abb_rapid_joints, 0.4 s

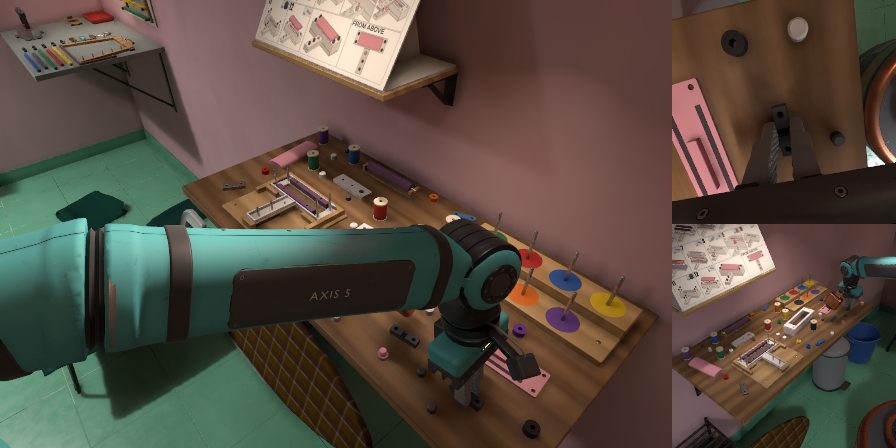R joints 19 -6 114 -10 68 -105, 554 -211 23, 0 -17 -98, -100 1 0, 13. Camera 214 -334 588, 51 59 -63, 74 -67 -3
MoveAbsJ [19.2,-5.7,114.3,-10.1,68.4,-105.1], vmax, fine, tool0;
g_MoveTo 13.3;

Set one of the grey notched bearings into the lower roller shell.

MoveAbsJ [12.3,-7.6,110.7,-9.4,72.6,-113.5], vmax, fine, tool0;
g_MoveTo 8.6;
